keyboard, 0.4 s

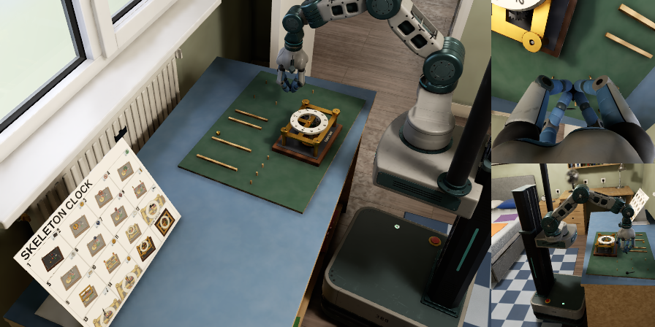R 157 1038 1468, 0 100 1, -64 -1 77, 12, tips 0 -16 157, 16 0 157, 0 15 157, -16 0 158. Base. Camera 1139, 0 70 72, 100 0 0

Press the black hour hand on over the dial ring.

> d28 r32 s76 e10 x12
